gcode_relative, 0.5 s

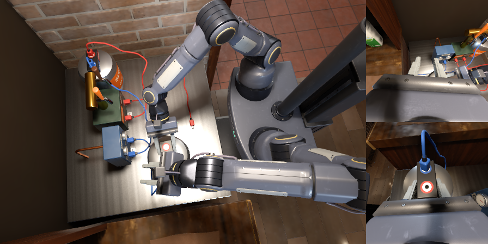R 462 112 215, -5 76 -64, 100 6 -1, 48. L 520 214 408, 75 -16 -64, -21 -98 0, 34. Base. Camera 420 304 1142, -3 -30 -95, -99 13 -1

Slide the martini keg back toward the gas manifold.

T1 G91 G1 X11.6 Y-9.2 Z0.3 A0.0 B0.0 C0.0 S38.0
T2 G91 G1 X-0.1 Y0.1 Z0.0
